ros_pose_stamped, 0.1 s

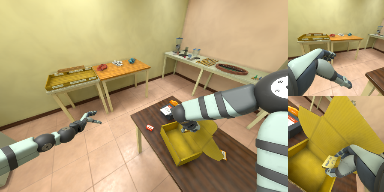R 445 -262 207, 8 7 -99, 26 -97 -5, 27, tips 14 12 105, 12 65 105, 5 37 55, -9 35 49. L 565 291 198, 50 -62 -60, -82 -57 -10, 81, tips 13 10 103, 18 -89 104, 3 -89 105, -11 -90 102. Base. Head -2 38. Camera 140 -1 703, 79 -3 -62, -4 -100 0
right_pose: {position: {x: 0.4448, y: -0.2618, z: 0.2069}, orientation: {x: -0.990, y: -0.128, z: -0.045, w: 0.031}}
right_gripper: {position: 0.0269}
right_thumb: {thumb_x: 0.0136, thumb_y: 0.0116, thumb_z: 0.1045}
right_index: {index_x: 0.0123, index_y: 0.0651, index_z: 0.1051}
right_middle: {middle_x: 0.0049, middle_y: 0.0371, middle_z: 0.0554}
right_ring: {ring_x: -0.0086, ring_y: 0.0352, ring_z: 0.0488}
left_pose: {position: {x: 0.5650, y: 0.2914, z: 0.1983}, orientation: {x: 0.783, y: -0.433, z: 0.414, w: 0.166}}
left_gripper: {position: 0.0806}
left_thumb: {thumb_x: 0.0126, thumb_y: 0.0103, thumb_z: 0.1033}
left_index: {index_x: 0.0177, index_y: -0.0890, index_z: 0.1043}
left_middle: {middle_x: 0.0034, middle_y: -0.0895, middle_z: 0.1053}
left_ring: {ring_x: -0.0106, ring_y: -0.0901, ring_z: 0.1021}
base: {forward: 0.0000, left: 0.0000, turn_left: 0.000}
head: {pan: -0.035, tilt: 0.663}

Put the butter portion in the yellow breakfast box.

right_pose: {position: {x: 0.4499, y: -0.2685, z: 0.1544}, orientation: {x: -0.992, y: -0.121, z: -0.046, w: 0.012}}
right_gripper: {position: 0.0120}
right_thumb: {thumb_x: 0.0131, thumb_y: 0.0180, thumb_z: 0.1035}
right_index: {index_x: 0.0129, index_y: 0.0588, index_z: 0.1044}
right_middle: {middle_x: 0.0049, middle_y: 0.0371, middle_z: 0.0561}
left_pose: {position: {x: 0.5650, y: 0.2913, z: 0.1984}, orientation: {x: 0.783, y: -0.433, z: 0.414, w: 0.166}}
base: {forward: 0.0001, left: 0.0001, turn_left: 0.000}
